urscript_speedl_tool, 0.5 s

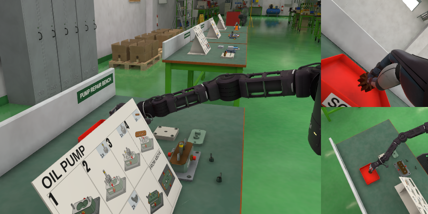R -180 454 1060, -61 78 13, -77 -62 17, 0, tips 12 32 104, 17 40 105, 3 49 106, -11 39 102, -23 40 92. Base. Camera 1375, 0 34 94, 100 -1 0

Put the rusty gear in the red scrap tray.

speedl(in_tool([-0.001, -0.026, 0.032, 0.00, 0.00, 0.00]), a=5)
rq_move(255)
set_thumb([0.000, 0.000, 0.000])
set_index([0.000, 0.000, 0.000])
set_middle([0.000, 0.000, 0.000])
set_ring([0.000, 0.000, 0.000])
set_little([0.000, 0.000, 0.000])
set_base([0.000, 0.000, 0.000])
